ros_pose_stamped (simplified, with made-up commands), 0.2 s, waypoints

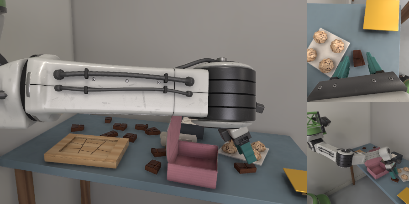R 798 -492 59, 12 -48 -87, -97 -25 0, 51. Camera 65 -319 402, 95 17 -26, 18 -98 3
pose: {position: {x: 0.7982, y: -0.4924, z: 0.0589}, orientation: {x: 0.763, y: -0.594, z: 0.203, w: 0.156}}
gripper: {position: 0.0512}

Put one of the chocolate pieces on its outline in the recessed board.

pose: {position: {x: 0.7989, y: -0.4924, z: 0.0587}, orientation: {x: 0.763, y: -0.593, z: 0.204, w: 0.159}}
